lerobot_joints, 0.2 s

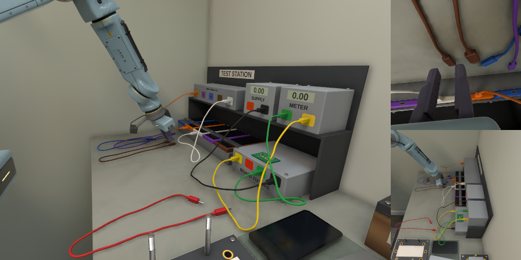R joints -30 51 -4 100 -37 9 50, 613 255 37, 41 7 -91, -17 99 0, 21. Torso joints 575. Base. Camera 380 -433 275, 44 85 -28, 89 -45 2
{"j1.pos": -29.7, "j2.pos": 50.7, "j3.pos": -4.0, "j4.pos": 99.8, "j5.pos": -37.1, "j6.pos": 8.6, "j7.pos": 50.0, "grip.pos": 29, "t1.pos": 574.6, "forward.pos": 0.0, "left.pos": 0.0, "turn_left.pos": 0.0}

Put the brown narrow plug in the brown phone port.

{"j1.pos": -26.6, "j2.pos": 51.3, "j3.pos": -0.8, "j4.pos": 99.5, "j5.pos": -39.4, "j6.pos": 7.4, "j7.pos": 45.9, "grip.pos": 29, "t1.pos": 574.6, "forward.pos": 0.0, "left.pos": -0.2, "turn_left.pos": 0.0}
